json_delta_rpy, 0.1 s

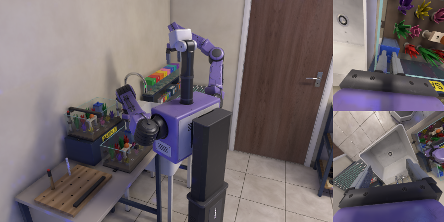R 474 -347 538, 0 0 -100, 0 100 0, 94. L 578 -15 109, 0 0 -100, -38 92 0, 15. Base. Camera -699 858 929, 66 -63 -41, -70 -72 -1

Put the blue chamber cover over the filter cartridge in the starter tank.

{"left": {"position": {"x": 0.2, "y": -0.4, "z": 0.0}, "grip": 0.32}}
